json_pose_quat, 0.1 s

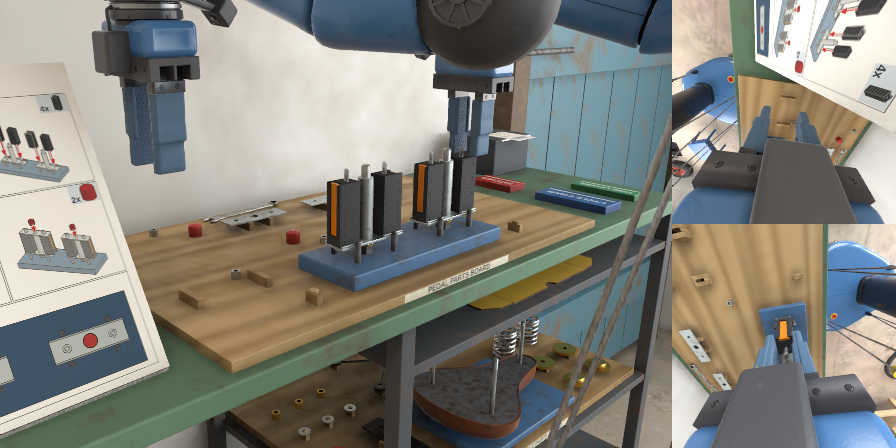R 414 -119 141, 0 0 -100, -100 -1 0, 24. L 444 327 181, 1 0 -100, 100 -3 1, 38. Base. Camera -136 627 311, 70 -64 -30, -67 -74 1
{"right": {"position": [0.414, -0.119, 0.141], "rotation": [0.001, 0.712, -0.702, -0.002], "gripper": 0.024}, "left": {"position": [0.444, 0.327, 0.181], "rotation": [0.003, 0.717, 0.697, 0.000], "gripper": 0.038}, "base": [0.000, 0.000, 0.000]}

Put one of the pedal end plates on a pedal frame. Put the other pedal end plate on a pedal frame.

{"right": {"position": [0.421, -0.118, 0.164], "rotation": [0.001, 0.726, -0.688, -0.001], "gripper": 0.042}, "left": {"position": [0.463, 0.303, 0.177], "rotation": [0.004, 0.811, 0.585, 0.000], "gripper": 0.042}}
